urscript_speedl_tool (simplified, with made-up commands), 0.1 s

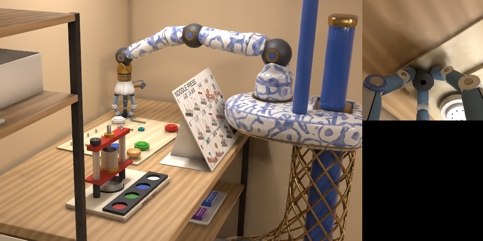R -226 699 2206, 0 100 0, 4 0 -100, 27, tips 0 -20 148, 19 11 148, -19 11 148. Base. Camera 725, 1 31 95, 100 -3 0

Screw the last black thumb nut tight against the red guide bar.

speedl(in_tool([-0.001, 0.000, -0.018, 0.00, 0.00, 0.00]), a=5)
rq_move(237)
set_thumb([0.000, 0.039, -0.020])
set_index([-0.043, -0.030, -0.029])
set_middle([0.042, -0.031, -0.028])
set_base([0.000, 0.000, 0.00])
